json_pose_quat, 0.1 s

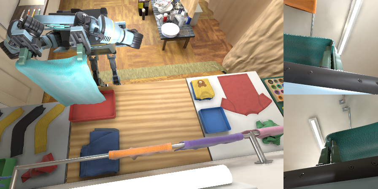R 613 -132 1401, 100 2 -3, -3 -1 -100, 5. L 613 87 1398, 100 1 -3, 3 1 100, 3. Base. Camera 1016 275 1835, -43 8 -90, 14 99 2
{"right": {"position": [0.613, -0.132, 1.401], "rotation": [0.497, -0.512, 0.500, -0.490], "gripper": 0.005}, "left": {"position": [0.613, 0.087, 1.398], "rotation": [0.492, 0.503, 0.511, 0.494], "gripper": 0.003}, "base": [0.000, 0.000, 0.000]}

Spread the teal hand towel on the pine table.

{"right": {"rotation": [0.497, -0.513, 0.501, -0.490], "gripper": 0.000}, "left": {"gripper": 0.000}}
